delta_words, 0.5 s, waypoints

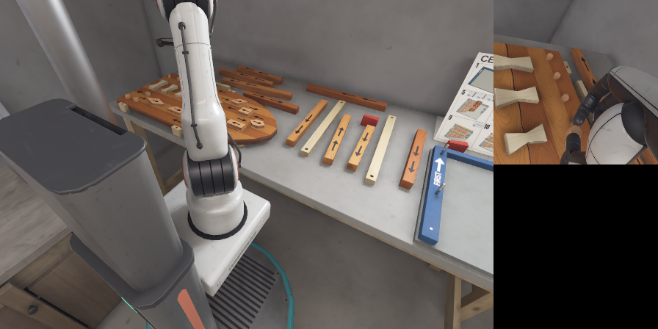R -242 473 1046, 0 100 1, -20 -1 98, 5, tips 25 45 155, 26 82 157, 10 62 92, -14 58 82, -30 59 74. Base. Camera 1409, -1 69 73, 100 1 0

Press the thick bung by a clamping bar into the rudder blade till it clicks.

R left 129 down 1 near 7 tipaway 0 close 5t501510496i502492496m500502497r500503497l500501498 B500500500
